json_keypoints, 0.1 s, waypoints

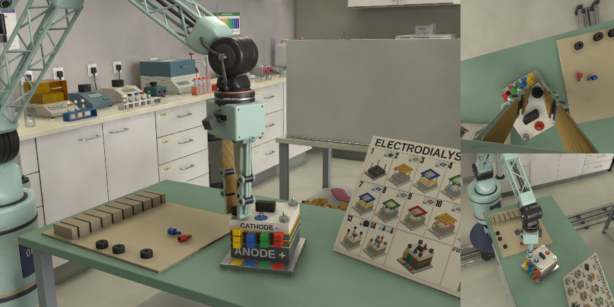R 831 -291 989, 0 0 -100, -67 74 0, 38. Base. Camera 1005 -1465 1397, -15 96 -23, 99 15 -3
{"arm": {"points": [831.0, -290.2, 1109.2, 850.5, -311.9, 989.3, 811.6, -269.3, 989.1]}, "base": [0.0, 0.0, 0.000]}

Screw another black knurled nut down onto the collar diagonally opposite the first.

{"arm": {"points": [828.8, -290.8, 1135.2, 848.5, -312.4, 1015.3, 809.2, -269.9, 1015.1]}, "base": [-0.1, -0.1, 0.000]}
